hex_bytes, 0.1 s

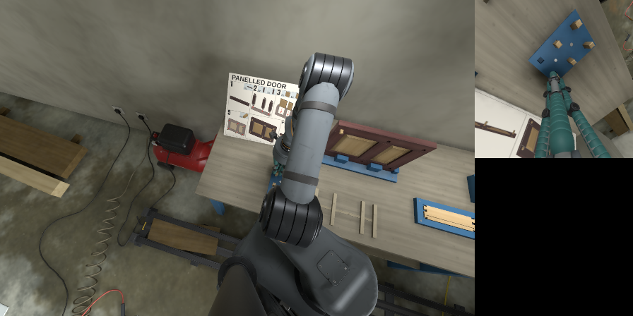R 178 849 314, -4 99 -13, -29 -14 -95, 12. Base. Camera 1720, 0 91 41, 100 0 0

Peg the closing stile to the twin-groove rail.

85A7DB79485F7FE81CFFA800800800
